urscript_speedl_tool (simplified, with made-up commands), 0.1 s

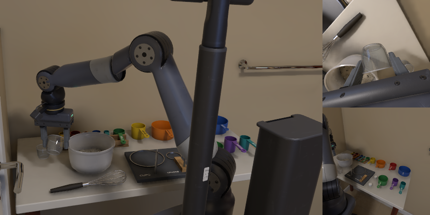R -305 534 1041, 1 100 6, -100 0 4, 58. Base. Camera 1491, 2 35 94, 100 -7 0

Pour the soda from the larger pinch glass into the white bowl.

speedl(in_tool([0.023, 0.067, 0.098, -0.24, -1.34, -0.96]), a=5)
rq_move(147)
set_base([0.000, 0.000, 0.00])
